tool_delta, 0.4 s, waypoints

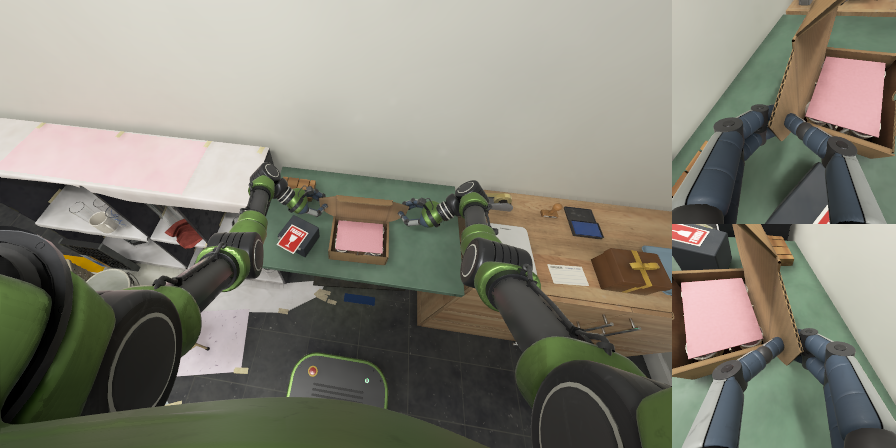R 240 821 541, -63 60 49, 40 -28 87, 0, tips 0 -8 145, 12 8 146, -12 9 146. L -46 819 575, 73 60 33, 22 25 -94, 0, tips 0 8 145, 12 -7 146, -12 -8 146. Base. Camera 984, 0 86 51, 100 0 0

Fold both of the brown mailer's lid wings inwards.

R502488497484493521500t500514493i500488495m500490495 L501512497516495480500t500486494i500510495m500510495 B500500500
